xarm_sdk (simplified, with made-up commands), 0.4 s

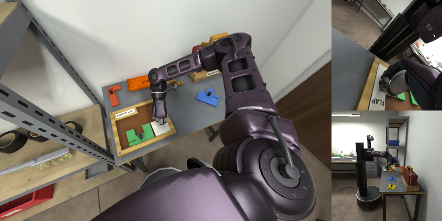R 360 -143 32, -4 8 -100, -93 35 6, 9, tips 12 26 105, 20 49 105, 6 47 105, -8 35 49, -18 34 45. Base. Head -27 56. Camera 114 -35 516, 49 -26 -83, -46 -89 0
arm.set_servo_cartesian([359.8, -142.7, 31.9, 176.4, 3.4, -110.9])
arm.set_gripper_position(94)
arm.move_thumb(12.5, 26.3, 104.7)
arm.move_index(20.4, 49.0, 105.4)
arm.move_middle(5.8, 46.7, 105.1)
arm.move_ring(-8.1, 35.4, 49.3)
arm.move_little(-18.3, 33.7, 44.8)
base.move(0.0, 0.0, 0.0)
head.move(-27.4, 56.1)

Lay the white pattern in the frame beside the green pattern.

arm.set_servo_cartesian([359.4, -143.2, 34.7, 176.3, 3.4, -111.0])
arm.set_gripper_position(233)
arm.move_thumb(12.4, 18.3, 104.7)
arm.move_index(20.4, 57.6, 105.9)
arm.move_middle(5.8, 57.0, 105.1)
arm.move_ring(-8.0, 35.5, 50.5)
arm.move_little(-17.9, 33.7, 45.9)
base.move(0.0, 0.1, 0.0)
